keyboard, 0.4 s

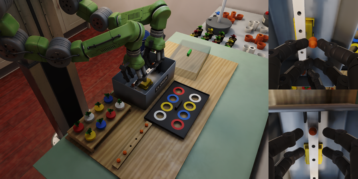R -22 649 715, -1 100 -1, -82 -1 58, 30, tips 18 -23 147, 18 23 147, -18 23 147, -18 -23 147. L 66 622 792, -12 98 -18, 82 -1 -57, 11, tips 18 13 146, 18 -15 146, -18 -5 146, -18 7 146. Base. Camera 774, -2 71 71, 100 3 0

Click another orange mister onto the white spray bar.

R> d4 f29 w5 L> d16 f17 w63 x11
